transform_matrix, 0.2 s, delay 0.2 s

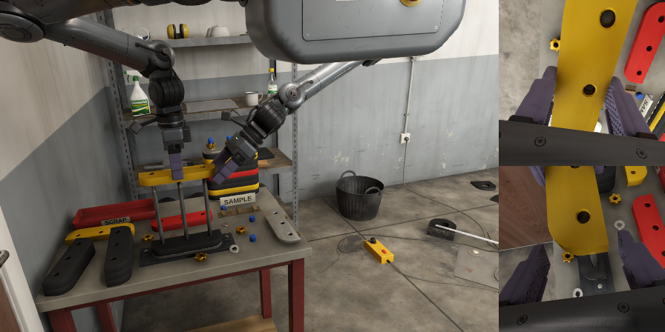R 296 208 227, -1 76 -65, 100 1 0, 76. L 294 309 249, 0 0 -100, 100 1 0, 53. Base. Camera -571 305 573, 91 -20 -36, -24 -97 -5
right matrix: -0.005 1.000 -0.009 0.296 0.649 0.010 0.761 0.208 0.761 -0.002 -0.649 0.227; gripper: 0.076
left matrix: -0.013 1.000 0.000 0.294 1.000 0.013 0.005 0.309 0.005 0.000 -1.000 0.249; gripper: 0.053
base: 0.000 0.000 0.000

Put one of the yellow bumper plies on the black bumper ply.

right matrix: -0.005 1.000 -0.009 0.295 0.649 0.010 0.761 0.224 0.761 -0.003 -0.649 0.224
left matrix: -0.012 1.000 0.000 0.295 1.000 0.012 0.005 0.308 0.005 0.000 -1.000 0.230; gripper: 0.043
